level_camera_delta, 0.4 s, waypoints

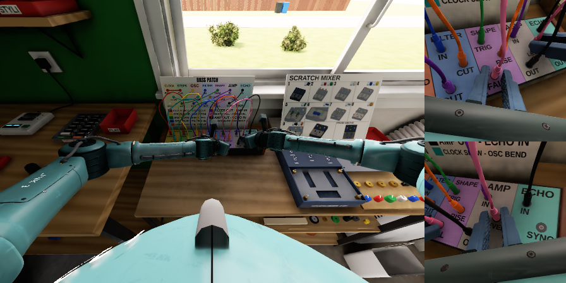R 152 485 497, -34 61 72, 90 0 43, 17. L 50 486 463, 39 60 70, 87 1 -49, 19. Base. Head 0 46. Camera 560, 0 72 70, 100 0 0

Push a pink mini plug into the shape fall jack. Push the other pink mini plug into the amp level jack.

R505493489500499500500 L494491489500500500498 B500500500 E500500
